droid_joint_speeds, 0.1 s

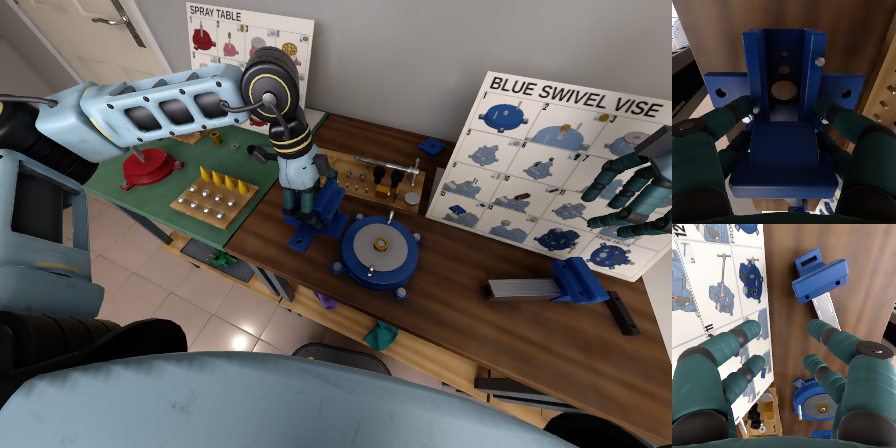R joints 133 76 -109 110 -73 107 48, 401 -350 181, 0 0 -100, -98 22 0, 39, tips 19 -27 131, 19 27 131, -19 26 131, -19 -26 131. L joints 96 48 -84 119 -75 87 60, 387 102 100, -5 -19 -98, 98 -21 0, 47, tips 18 32 130, 19 -32 131, -19 -37 131, -19 37 131. Torso joints 611. Base. Camera 126 13 449, 55 11 -83, 19 -98 0

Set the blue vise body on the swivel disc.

[-0.01, 0.01, -0.01, 0.02, -0.02, -0.02, 0.01, 0.65, 0.000, 0.000, 0.000, 0.000, 0.000, 0.000, 0.000, 0.000, 0.000, 0.000, 0.000, 0.000, 0.08, -0.53, 0.03, -0.15, 0.01, -0.03, 0.40, 0.71, 0.000, 0.000, 0.000, 0.000, 0.000, 0.000, 0.000, 0.000, 0.000, 0.000, 0.000, 0.000, 0.011, 0.000, 0.000, 0.00]
